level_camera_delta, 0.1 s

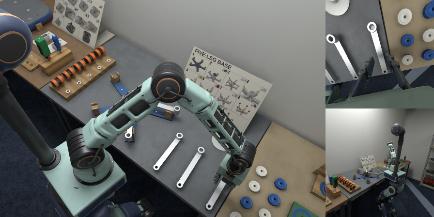R 287 1005 360, -1 100 1, 81 1 -59, 42. Base. Camera 1091, 3 80 59, 100 -4 0

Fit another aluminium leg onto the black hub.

R500513500500500499500 B500500500
